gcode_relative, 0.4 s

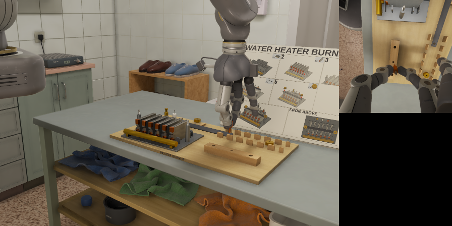R 591 -224 117, 1 0 -100, 94 34 0, 7, tips 0 -16 176, 30 105 171, 0 14 178, -30 106 171. Base. Camera -45 -833 389, 56 78 -28, 81 -58 1

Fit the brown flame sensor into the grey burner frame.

G91 G1 X3.2 Y88.6 Z23.4 A0.3 B0.2 C25.6 S0.0
M100 (index) 0.0 -7.3 2.6
M100 (ring) 0.0 -3.8 1.6
